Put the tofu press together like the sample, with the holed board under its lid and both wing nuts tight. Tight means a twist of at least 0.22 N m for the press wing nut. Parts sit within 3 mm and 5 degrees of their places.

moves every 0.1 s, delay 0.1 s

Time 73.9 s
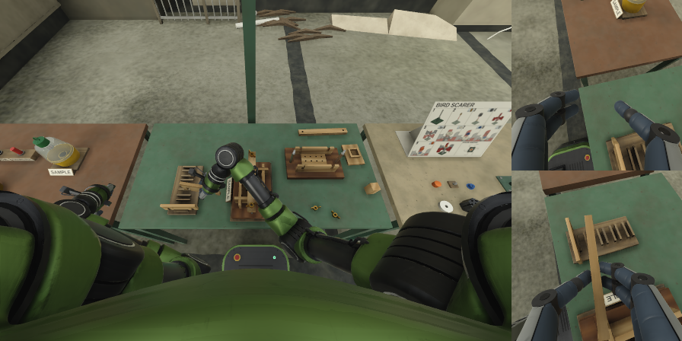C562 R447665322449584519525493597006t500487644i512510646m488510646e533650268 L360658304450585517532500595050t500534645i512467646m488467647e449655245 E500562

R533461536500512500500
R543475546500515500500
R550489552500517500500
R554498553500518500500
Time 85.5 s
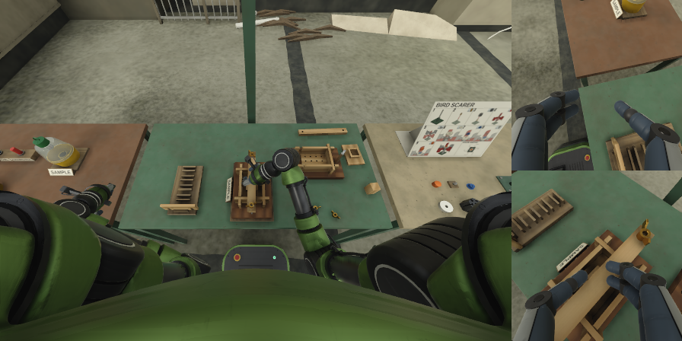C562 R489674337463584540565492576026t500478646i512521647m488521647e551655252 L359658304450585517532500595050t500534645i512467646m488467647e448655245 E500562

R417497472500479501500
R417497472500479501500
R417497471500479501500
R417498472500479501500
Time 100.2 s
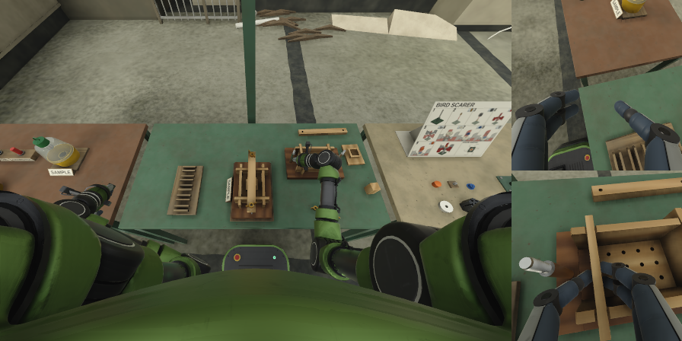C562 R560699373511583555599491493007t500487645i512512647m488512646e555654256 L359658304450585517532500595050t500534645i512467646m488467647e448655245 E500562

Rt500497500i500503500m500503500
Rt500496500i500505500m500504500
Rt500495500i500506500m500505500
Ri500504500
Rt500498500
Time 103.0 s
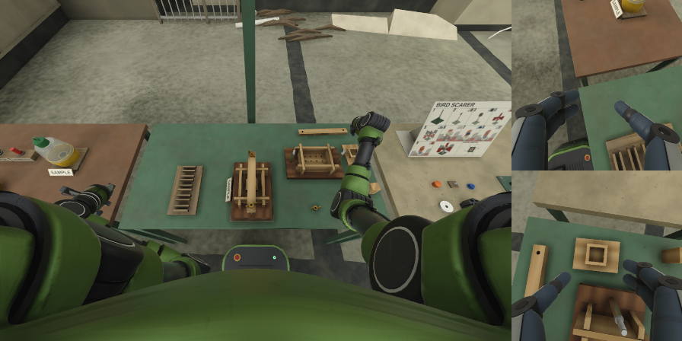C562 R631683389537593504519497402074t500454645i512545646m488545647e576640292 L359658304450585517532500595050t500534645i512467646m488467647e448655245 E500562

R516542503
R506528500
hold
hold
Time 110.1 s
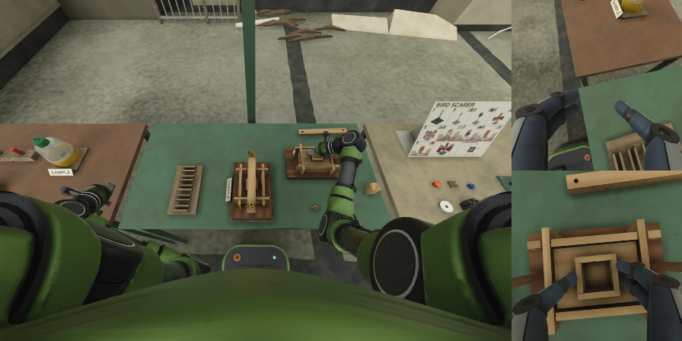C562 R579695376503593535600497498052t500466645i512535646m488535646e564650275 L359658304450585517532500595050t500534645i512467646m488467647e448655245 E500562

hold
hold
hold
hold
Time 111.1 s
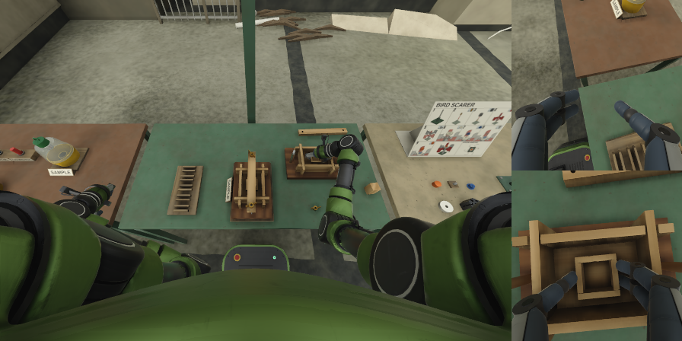C562 R579700376503593536600497498052t500466645i512535646m488535646e564650274 L359658304450585517532500595050t500534645i512467646m488467647e448655245 E500562

R500505499
hold
hold
hold
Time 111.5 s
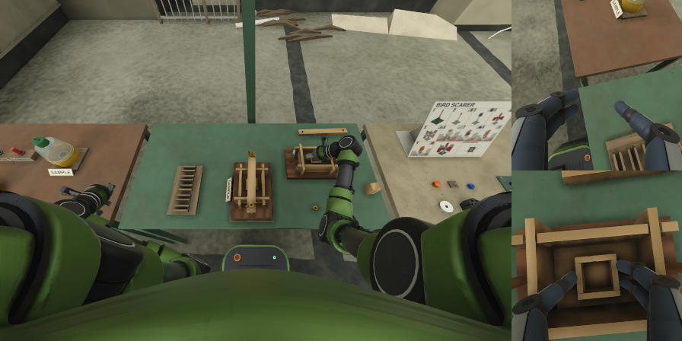C562 R579701376504593536600497498052t500466645i512535646m488535646e564650275 L359658304450585517532500595050t500534645i512467646m488467647e448655245 E500562

R500499499
hold
hold
hold
R500500499t500516497i500485497m500487498
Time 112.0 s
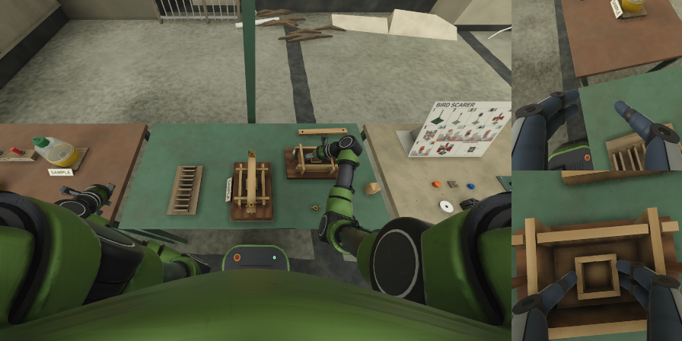C562 R579701376503593536600497498052t500466645i512535646m488535646e564650275 L359658304450585517532500595050t500534645i512467646m488467647e448655245 E500562

Rt500507499i500494499m500494499
R500501499t500499500i500501500m500501500
R500502499t500498500i500502500m500502500
Rt500497500i500503500m500503500
Rt500496500i500504500m500504500
Rt500494500i500505500m500506501
Ri500503500m500507501
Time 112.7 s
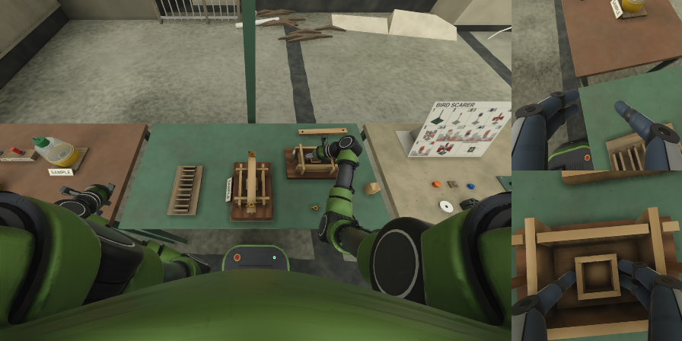C562 R579702376504593536600497498059t500462645i512539646m488537645e564650275 L359658304450585517532500595050t500534645i512467646m488467647e448655245 E500562

Rm500508501
Rm500508501
Rm500508501
Rm500508501
R501500499
R501491499t500500501m500507501
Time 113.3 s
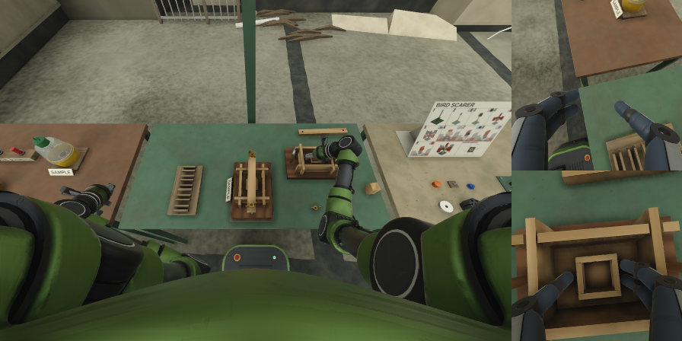C562 R579701376504593536600497498067t500457645i512541646m488542646e564650275 L359658304450585517532500595050t500534645i512467646m488467647e448655245 E500562

R502478498500501501500
R509462494500506501500m500499500
R519450488500512500500t500503500i500497500m500499499
R533456479500521500500t500505500i500495501m500490500
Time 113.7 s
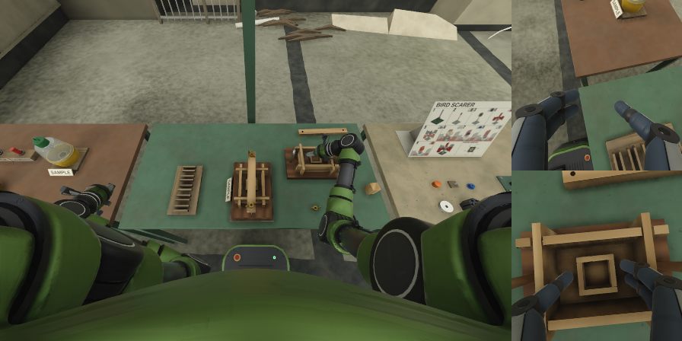C562 R579696375504593535600497497070t500457646i512541646m488548647e564650274 L359658304450585517532500595050t500534645i512467646m488467647e448655245 E500562

R545470471500529500500i500495500m500490500
R554487466499534500500i500497500m500497500
R559498464500537500500m500499500
R560504464499538500500t500503500i500498500m500498500
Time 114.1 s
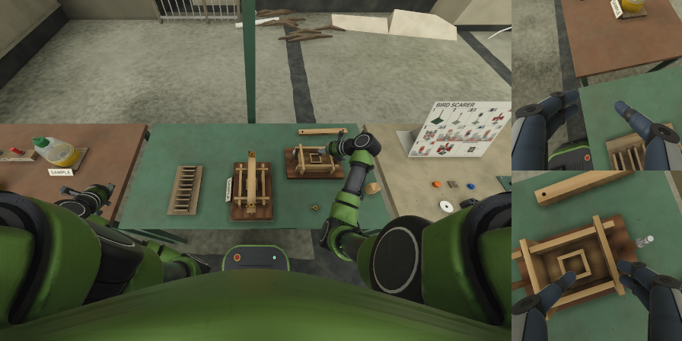C562 R592686368513594533595497470059t500462646i512537647m488539647e565651269 L359658304450585517532500595050t500534645i512467646m488467647e448655245 E500562

R560508463499539499500t500509498i500493499m500492499
R560509464499539499500t500501500i500499500m500499500
R560510464500539499500i500501500m500498500
R561510464500539499500
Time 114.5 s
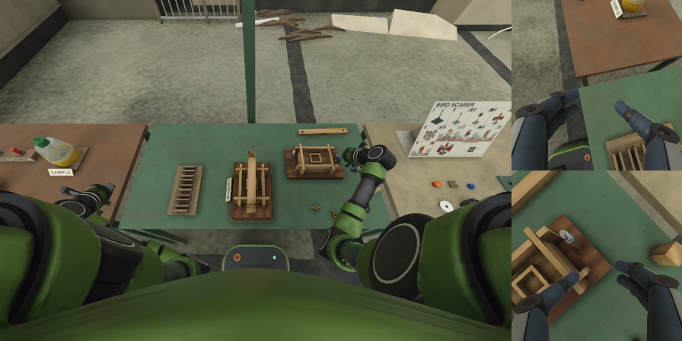C562 R611688356525594524575497434050t500467645i512533646m488536646e564653261 L359658304450585517532500595050t500534645i512467646m488467647e448655245 E500562

R561510464500538499500
R561510464499538499500t500499500
R559509465499537500500
R552508469500533500500
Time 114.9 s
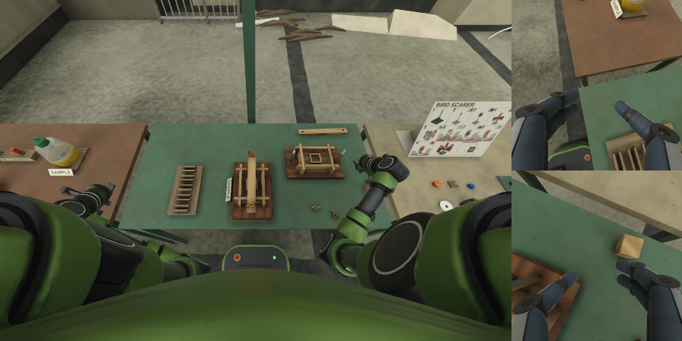C562 R630691345532594511542496409055t500464646i512535646m488536647e564653258 L359658304450585517532500595050t500534645i512467646m488467647e448655245 E500562

R542506475500527499500
R528504483500518499500
hold
hold
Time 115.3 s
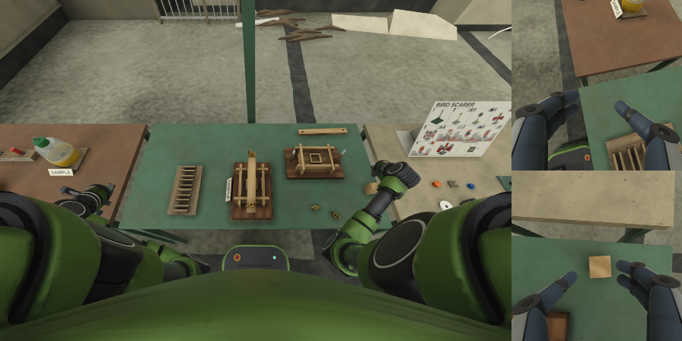C562 R644693336534594500512496401055t500463646i512536646m488536647e566653259 L359658304450585517532500595050t500534645i512467646m488467647e448655245 E500562

hold
R500499499
hold
R500500499
R500506499
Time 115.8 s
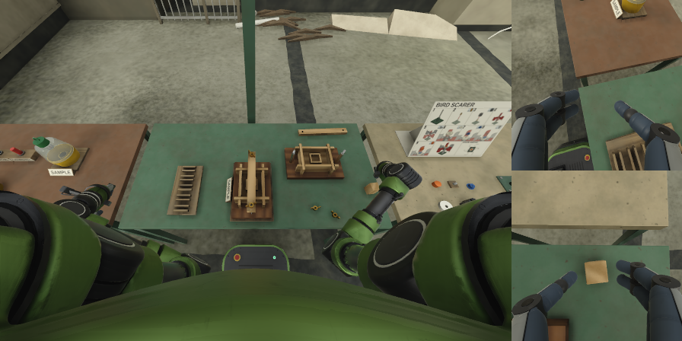C562 R646694335534594499508496400055t500463646i512536646m488536647e567653259 L359658304450585517532500595050t500534645i512467646m488467647e448655245 E500562

R500513499
R500521499
R500525500
R499525500500499500500
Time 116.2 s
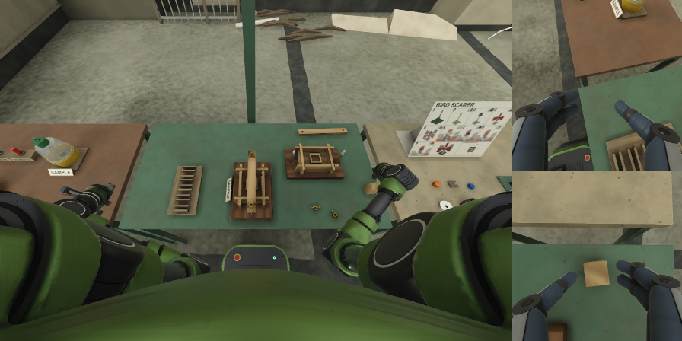C562 R646698335534594499508496400055t500463646i512536646m488536647e567653259 L359658304450585517532500595050t500534645i512467646m488467647e448655245 E500562

R499524500
R499517499
hold
hold
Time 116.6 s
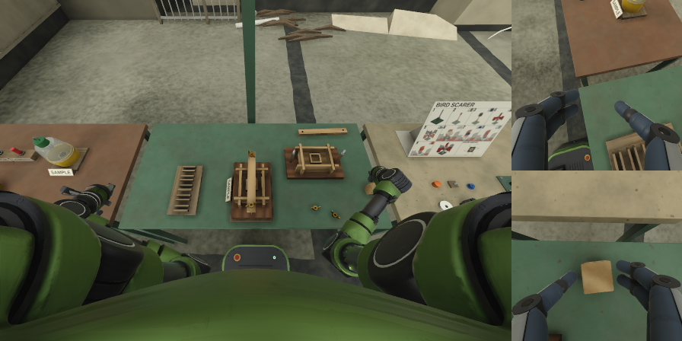C562 R646705335534594499509496400055t500463646i512536646m488536647e566653258 L359658304450585517532500595050t500534645i512467646m488467647e448655245 E500562

R500501499
R500500499
hold
Rt500503500i500498500m500497500
Rt500511500i500489500m500489500
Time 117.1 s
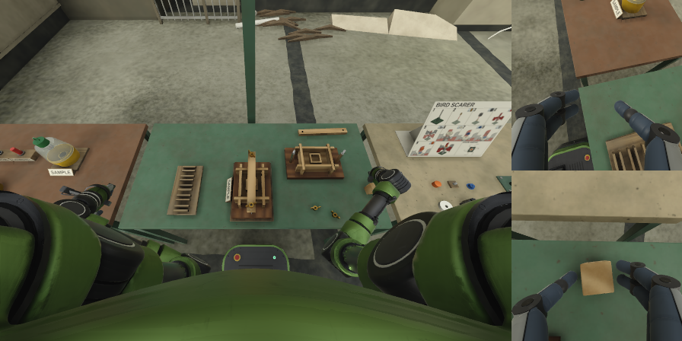C562 R646706335534594499509496400055t500463646i512536646m488536647e566653258 L359658304450585517532500595050t500534645i512467646m488467647e448655245 E500562

Rt500512500i500488500m500488500
Rt500512500i500488500m500488500
Rt500504499i500498500m500497499
Rt500510497i500494498m500493498
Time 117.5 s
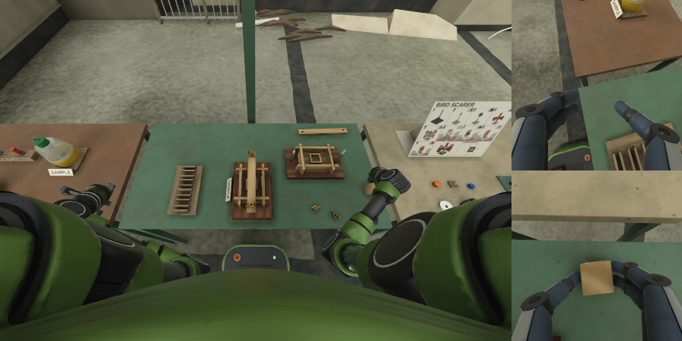C562 R646705335534594499509496400037t500473646i512526647m488526647e566653258 L359658304450585517532500595050t500534645i512467646m488467647e448655245 E500562

Rt500517493i500488496m500488496
Rt500519493i500485496m500485496
Rt500519493i500484495m500484495
Rt500518494m500483495
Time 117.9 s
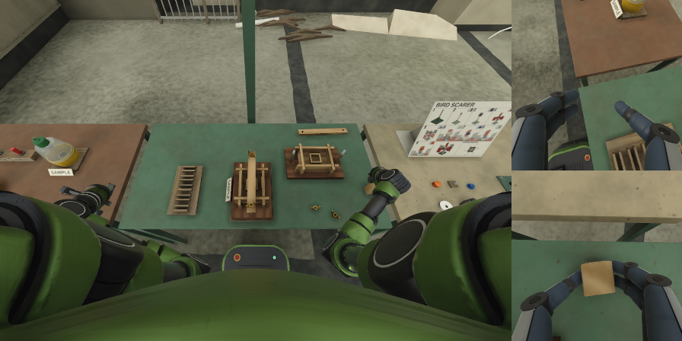C562 R646706335534594499509496400034t500475645i512526646m488526646e566653258 L359658304450585517532500595050t500534645i512467646m488467647e448655245 E500562

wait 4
R500498499
R499488499
R499475499
R496456500
R491441500499501500500
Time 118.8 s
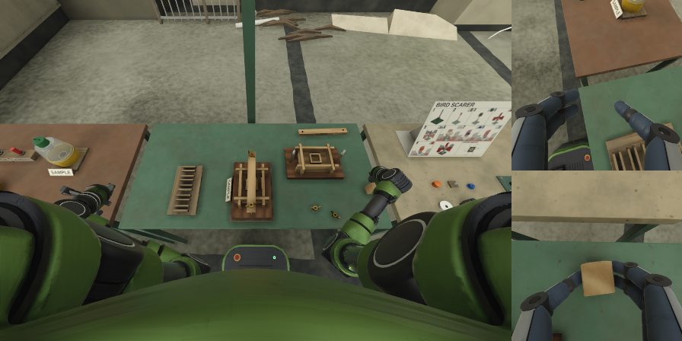C562 R646703335534594499509496400034t500475645i512526646m488526646e566653258 L359658304450585517532500595050t500534645i512467646m488467647e448655245 E500562

R484431500
R476428501498502501500
R468430501498502502500
R462435502498503502500
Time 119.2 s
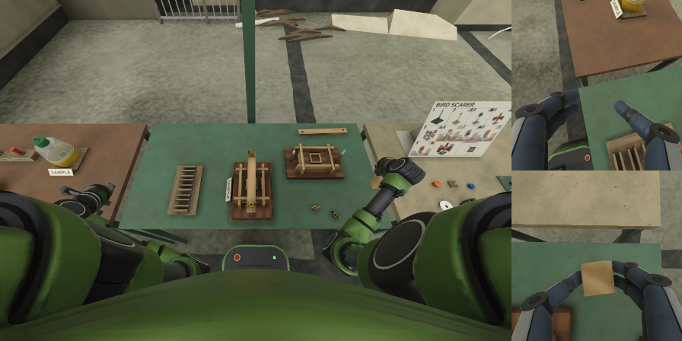C562 R642684336534594498508495400034t500475645i512526646m488526646e566653259 L359658304450585517532500595050t500534645i512467646m488467647e448655245 E500562

R462446501498503502500
R466459501498503502500
R476474500
hold
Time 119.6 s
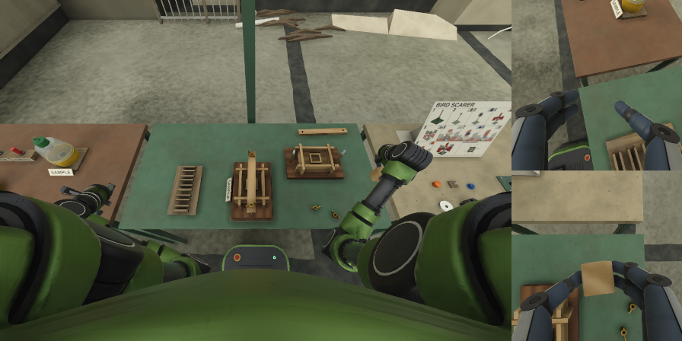C562 R631666337533594495505493400034t500475645i512526646m488526646e566653262 L359658304450585517532500595050t500534645i512467646m488467647e448655245 E500562

hold
hold
hold
hold
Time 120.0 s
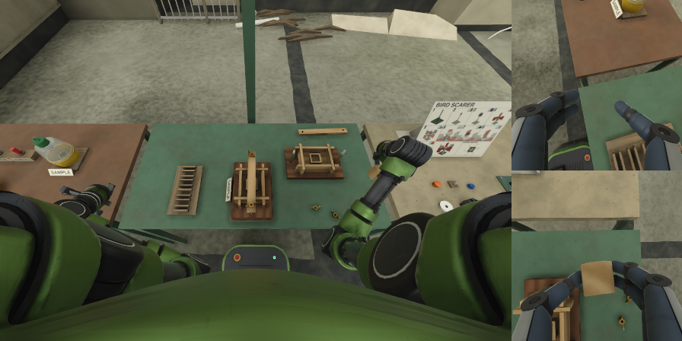C562 R627663337532595494504492400034t500475645i512526646m488526646e566652263 L359658304450585517532500595050t500534645i512467646m488467647e448655245 E500562

B505503500
B517509500
B530517500
B542523500
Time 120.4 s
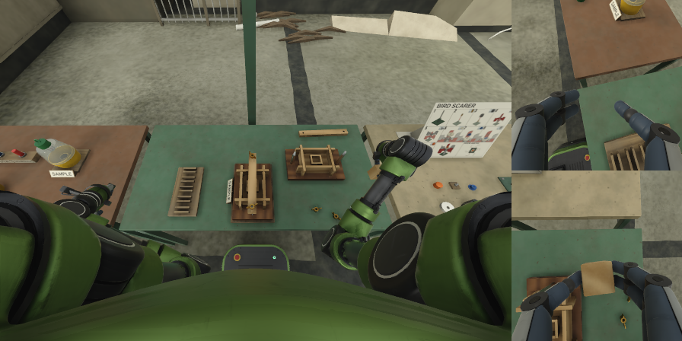C561 R627662338531595495505493400034t500475645i512526646m488526646e566653264 L359657305449584518532499595050t500534645i512467646m488467647e447655246 E500562

B549527500
B552528500
B550527500
B544524500
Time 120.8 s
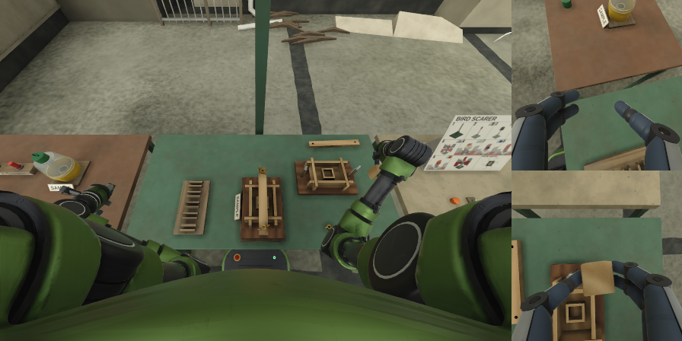C562 R628663336532595494505492400034t500475645i512526646m488526646e568652259 L360658303450585517532500595050t500534645i512467646m488467647e450655241 E500562

B534519500
B521512500
B508504500
hold
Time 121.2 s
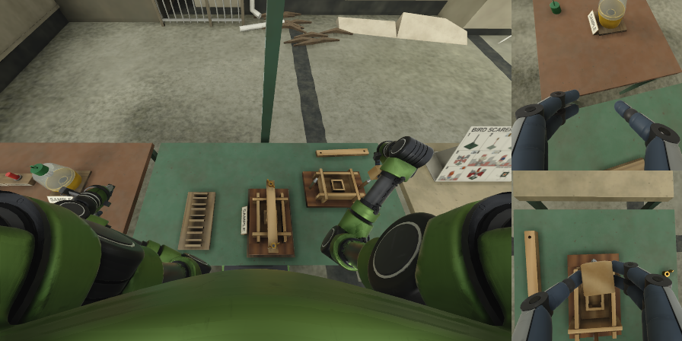C562 R628662335532595494504492400034t500475645i512526646m488526646e567652260 L360658302450585517532500595050t500534645i512467646m488467647e450655242 E500562

hold
hold
hold
hold
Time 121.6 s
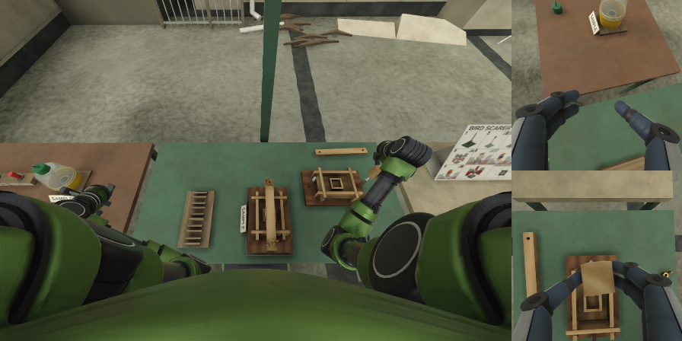C561 R627663337531595495504493400034t500475645i512526646m488526646e565652264 L359657304449585517532500595050t500534645i512467646m488467647e447655246 E500562

hold
hold
hold
hold
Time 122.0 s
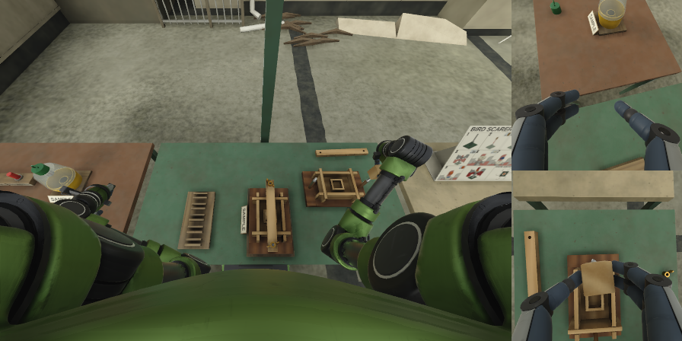C562 R627663337532595494505492400034t500475645i512526646m488526646e566652263 L359658304450585517532500595050t500534645i512467646m488467647e448655244 E500562

hold
hold
hold
R498500499t500517495i500483495
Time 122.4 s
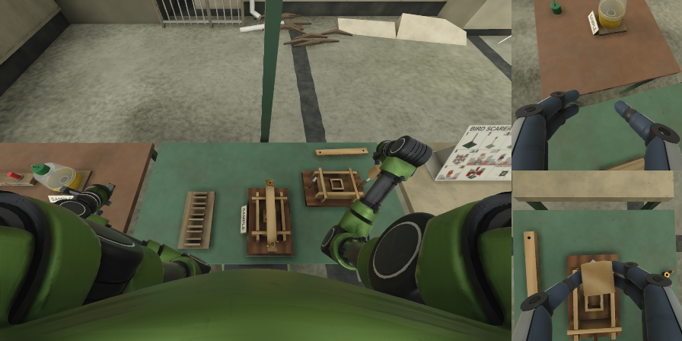C562 R627663337532595494505492400034t500475645i512526646m488526646e566652263 L359658304450585517532500595050t500534645i512467646m488467647e448655245 E500562

R491504499500501500500
R482510500499501501500
R469518502498502502500
R459525503498503502500
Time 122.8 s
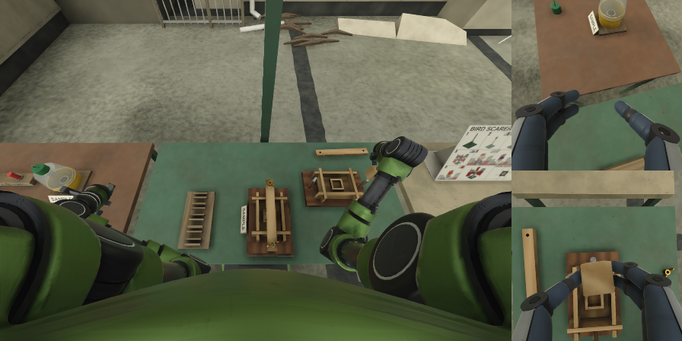C562 R624665337531595493504492400034t500475645i512526646m488526646e565653262 L359658304450585517532500595050t500534645i512467646m488467647e448655245 E500562

R451531504498504502500
R449534503497504502500
R451536503497504502500
R457537502498504502500
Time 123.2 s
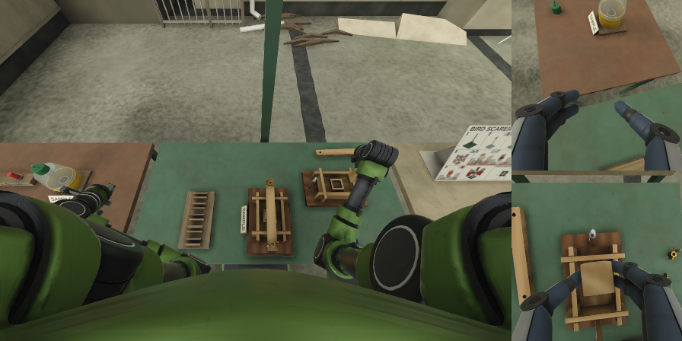C562 R610674339529595489500489401034t500474645i512526646m488526646e559654257 L359658304450585517532500595050t500534645i512467646m488467647e448655245 E500562

R469535501499503502500
R481529500
R491519500
hold
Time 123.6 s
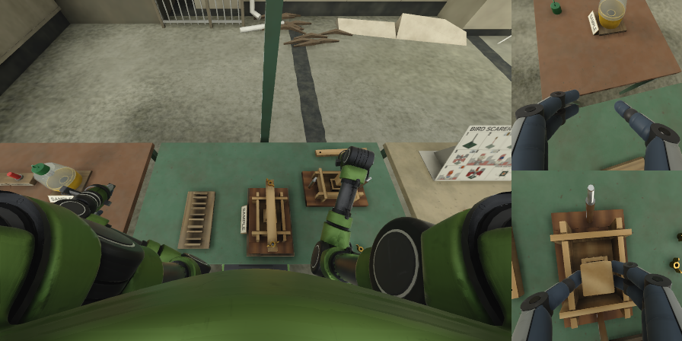C562 R600685339527596487497487401034t500474645i512526646m488526646e556655252 L359658304450585517532500595050t500534645i512467646m488467647e448655245 E500562

hold
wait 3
R500500498
R501501497499500500500
R501503497
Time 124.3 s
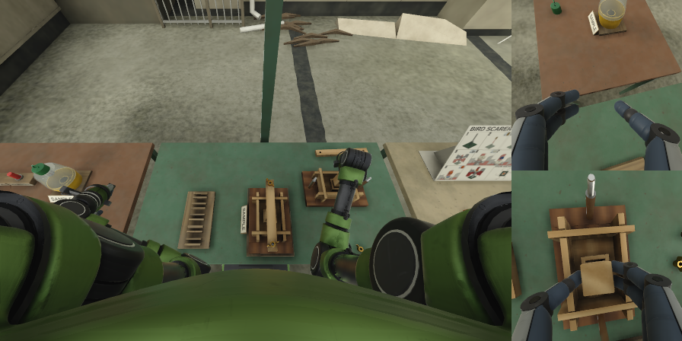C562 R599687340526596487497488401034t500474645i512526646m488526646e555655251 L359658304450585517532500595050t500534645i512467646m488467647e448655245 E500562

R501505498
R501506499
R501506499
R502504500
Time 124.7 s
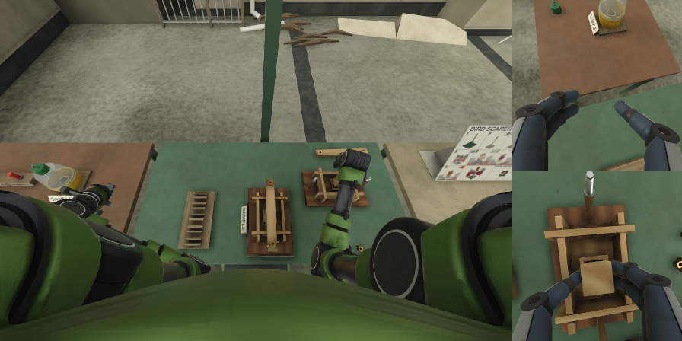C562 R600688339526595486497486401034t500474645i512526646m488526646e555655251 L359658304450585517532500595050t500534645i512467646m488467647e448655245 E500562

R501502500502500499500
R499502498505500495500
R496503496507500493500
R496504495507500493500
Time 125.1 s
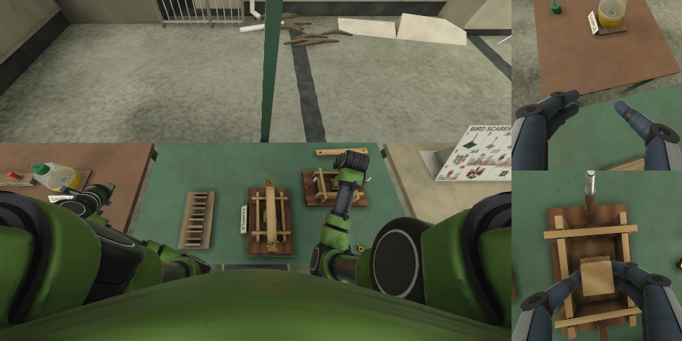C562 R600689339528595488497488401034t500474645i512526646m488526646e555655250 L359658304450585517532500595050t500534645i512467646m488467647e448655245 E500562

R497505496
R498507497
R499507499
R500508499
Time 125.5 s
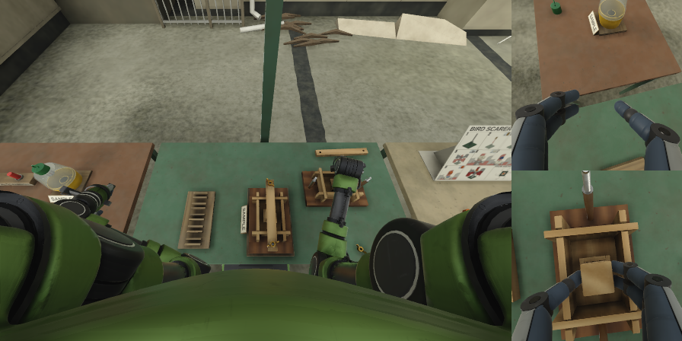C562 R599691339533594493496494400034t500474645i512526646m488526646e553655245 L359658304450585517532500595050t500534645i512467646m488467647e448655245 E500562

R500507499
R500507499
R500505498
hold
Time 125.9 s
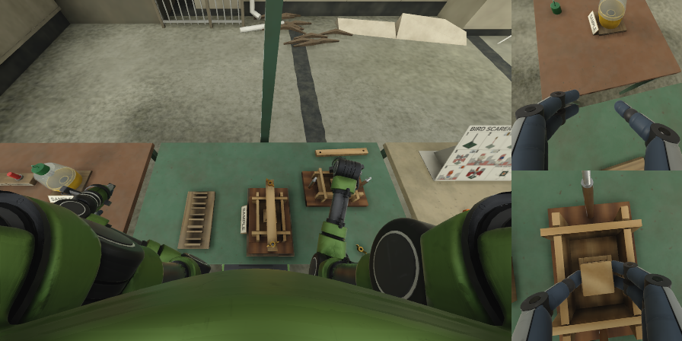C562 R599694338533594493496494400034t500474645i512526646m488526646e553655244 L359658304450585517532500595050t500534645i512467646m488467647e448655245 E500562

hold
R500499499
hold
hold
hold
